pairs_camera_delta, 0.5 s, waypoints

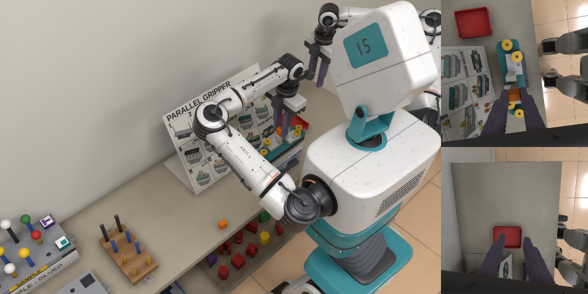R 342 -241 1581, 0 68 73, 54 62 -57, 35. L 197 -57 1441, 0 66 75, 64 57 -51, 24. Base. Camera 2070, 0 -67 -74

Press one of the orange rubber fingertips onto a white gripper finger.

R: position x=+0 y=+0 z=+1 | L: position x=-1 y=+5 z=+6 rotation rx=+0.0 ry=-0.1 rz=+0.0 grip=-23 | base forward=+0 left=+0 turn_left=+0.0
